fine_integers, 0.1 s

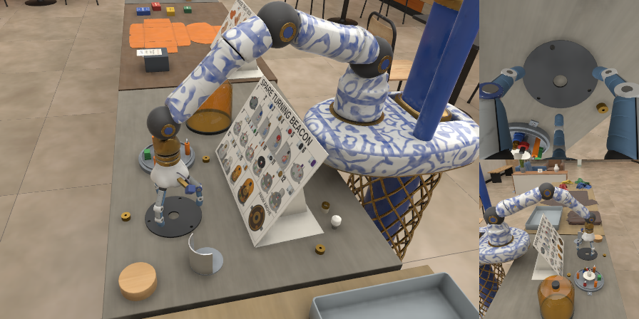R 624 137 45, -1 -1 -100, 100 -4 -1, 116, tips 0 -67 147, 57 33 147, -57 33 147. Base. Camera 635 848 722, -20 -77 -60, -97 23 4
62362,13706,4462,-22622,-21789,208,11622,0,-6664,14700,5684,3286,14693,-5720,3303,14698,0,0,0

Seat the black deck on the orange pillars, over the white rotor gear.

62301,13479,4586,-23942,-20372,355,10011,0,-6167,14700,4686,2688,14690,-4811,2798,14698,2,5,-2
